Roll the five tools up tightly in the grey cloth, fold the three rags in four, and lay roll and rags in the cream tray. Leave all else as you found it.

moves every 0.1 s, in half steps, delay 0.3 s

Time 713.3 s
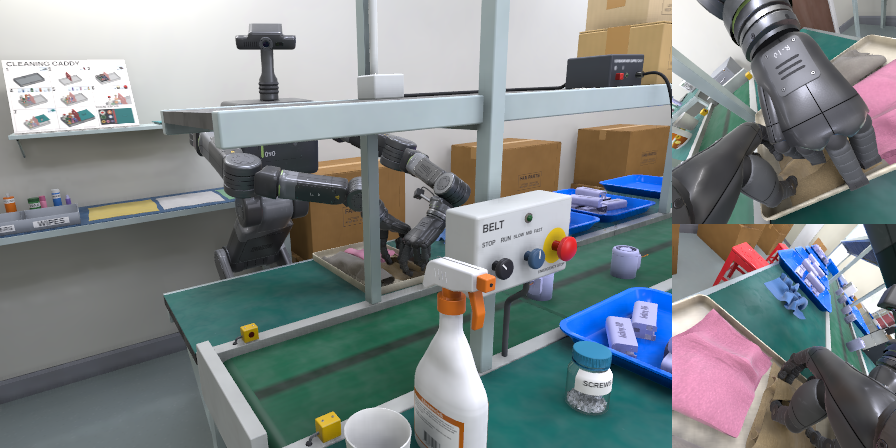C516 R535612546505599491588500547031t516526623i523572625m506571624r490540562l479539556e437549542 L545613527498600503583500555029t515474623i523430625m506429624r490460561l479459555e545548607

Rr499501501l500500501 Lm500501500r500500502
R496498500r499500502l500500502 Lr500500502l501500502
Rr500500503l500499503 Lm500501500r500500502
Ll501500501
Rr500500502
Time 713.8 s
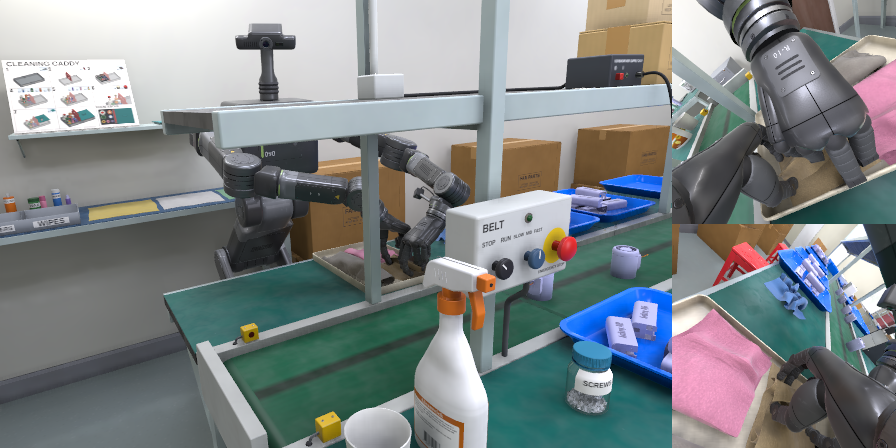C516 R535612546505599491588500547030t515524624i524570626m506568625r490541561l479540555e436549542 L545613527498600503583500555030t515475624i523431625m506430625r490459562l478460556e545548607

Rl500500501 Lr500500501l500500501
hold
R497498501
R497494501t500499501m500501501r500500501l501500501 L497492501t500501500r500500501
R497488501t500498501i500501500m500503501r500500502 L497486501t500502500i500498500m500498500l500501501
R497478501i500502500m500504500l500500502 L498478504t500503500i500497500m500497500r500500502
